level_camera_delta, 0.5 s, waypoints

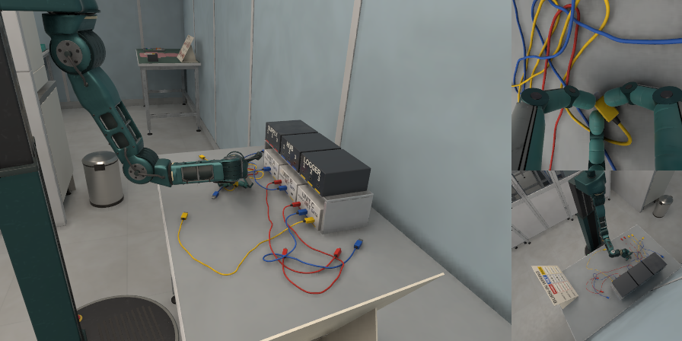R -51 586 1145, 3 80 60, -3 60 -80, 16, tips 0 -11 136, 16 9 136, -17 10 136. Base. Camera 596, 1 42 91, 100 -3 0

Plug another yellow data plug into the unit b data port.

R500501500500500500484t500509493i485491490m514492491 B500500500
